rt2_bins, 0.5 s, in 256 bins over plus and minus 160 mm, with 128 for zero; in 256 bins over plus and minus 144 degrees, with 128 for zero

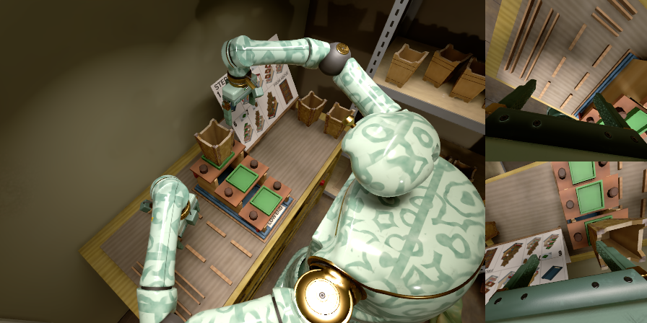R 546 -109 1140, 1 0 -100, 4 100 0, 110. L 466 262 1004, 0 0 -100, 34 -94 0, 110. Base. Camera 148 371 1739, 37 -44 -82, -79 -61 -3

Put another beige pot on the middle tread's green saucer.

0 109 41 100 128 128 126 0 128 128 128 128 128 128 0 128 128 128
